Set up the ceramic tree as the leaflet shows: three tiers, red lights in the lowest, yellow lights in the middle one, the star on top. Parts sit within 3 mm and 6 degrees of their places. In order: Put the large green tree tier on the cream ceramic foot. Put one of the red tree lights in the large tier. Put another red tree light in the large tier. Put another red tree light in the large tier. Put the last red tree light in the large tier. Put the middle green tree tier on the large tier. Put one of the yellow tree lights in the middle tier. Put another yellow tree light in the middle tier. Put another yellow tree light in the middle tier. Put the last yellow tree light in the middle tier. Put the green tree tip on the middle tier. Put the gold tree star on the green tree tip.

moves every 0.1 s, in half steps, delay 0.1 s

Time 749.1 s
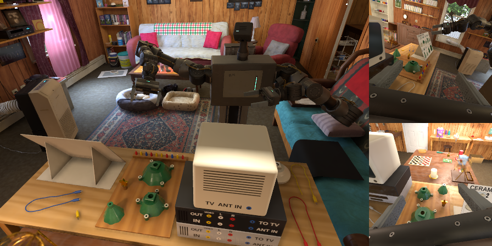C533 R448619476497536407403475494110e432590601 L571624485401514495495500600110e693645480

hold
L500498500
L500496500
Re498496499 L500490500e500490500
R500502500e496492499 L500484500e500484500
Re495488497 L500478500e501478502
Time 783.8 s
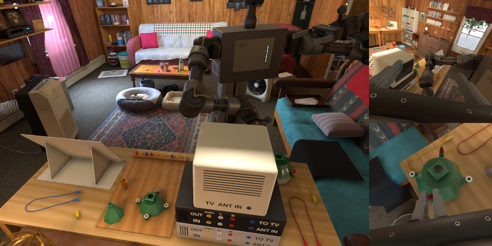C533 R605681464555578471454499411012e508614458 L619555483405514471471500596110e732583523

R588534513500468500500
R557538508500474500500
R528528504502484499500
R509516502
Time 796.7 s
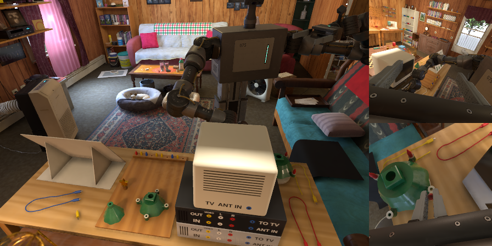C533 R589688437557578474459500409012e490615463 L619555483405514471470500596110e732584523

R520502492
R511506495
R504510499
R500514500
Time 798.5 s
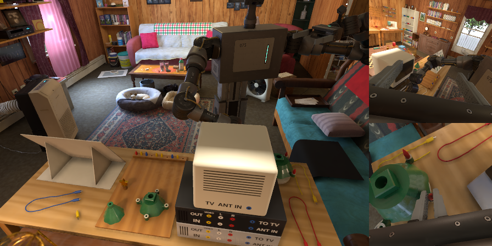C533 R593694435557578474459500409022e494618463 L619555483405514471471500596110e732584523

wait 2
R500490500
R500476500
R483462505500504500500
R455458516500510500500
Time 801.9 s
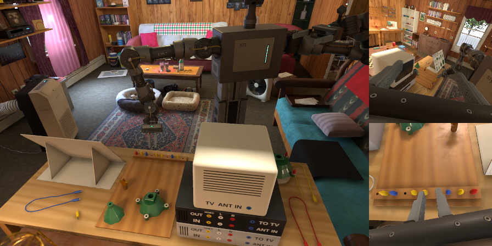C533 R442695486499578438400501502022e426580530 L619555483405514471471500596110e732584524

R405506533501522502500
R428504524500516500500
R457502515500510500500
R479502506
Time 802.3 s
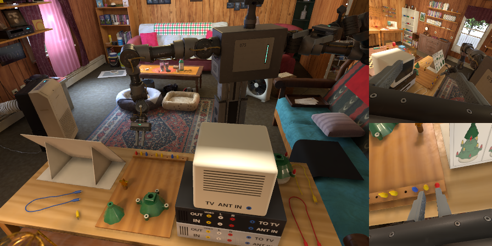C533 R426696492491578439401501515022e426579531 L619555483405514471471500596110e732584524

R494500502
hold
hold
R498506486
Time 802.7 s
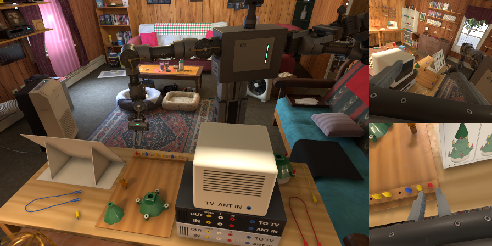C533 R424696493490578439401500516022e426579531 L619555483405514471471500596110e732584524

R496512474
R497516463
R496516466501500502500
R495516470
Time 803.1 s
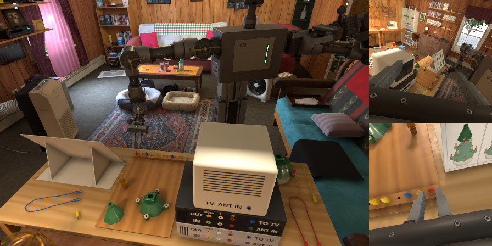C533 R424698487490578439401500516022e427582530 L619555483405514471470500596110e732584524

R497516478
R500520487
R501524496
R500522500
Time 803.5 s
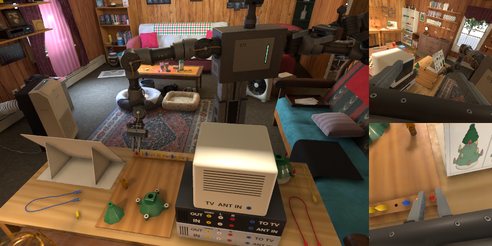C533 R423702484490578439401500516022e427585528 L619555483405514471471500596110e732584524

R498518501
R501510502
hold
hold
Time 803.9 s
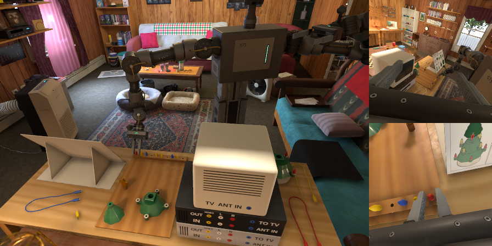C533 R423704484490578439401500516022e427588528 L619555483405514471471500596110e732583524

hold
R500500500500500500486
hold
hold
hold
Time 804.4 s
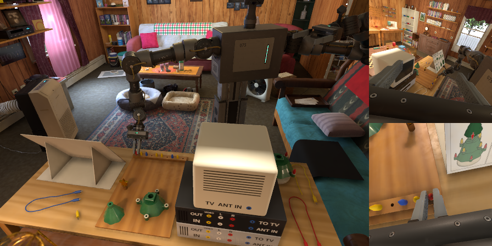C533 R423705484490578439401500516012e427588528 L619555483405514471471500596110e732584524

R500498500
R500488500
R500474500
R504452499
R515438495500496500500
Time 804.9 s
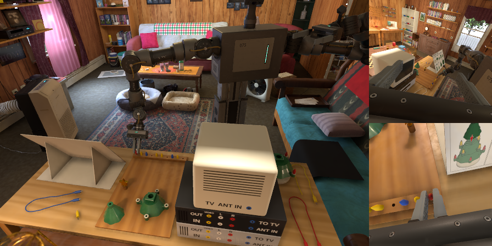C533 R423702484489578439401499516012e427583529 L619555483405514471471500596110e732584524

R546432486500488500500
R582438473499480498500
R611460467499472498500
R624480463499468498500
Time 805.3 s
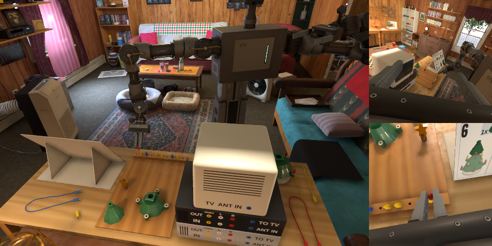C533 R433690481494578438400499508012e426573531 L619555483405514471471500596110e732584523

R628496461500466500500
R630500461500466500500
R628500461500466500500
R631498463499466498500
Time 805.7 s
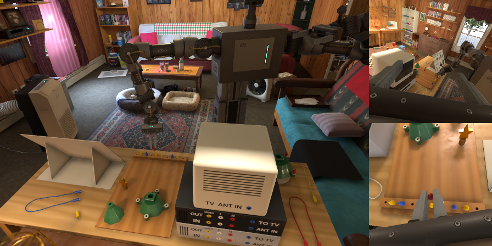C533 R457689473508578438401499486012e427578529 L619555483405514471470500596110e732584523

R629498463499468498500
R629498465499468498500
R628498468500468500500
R629498472502468499500
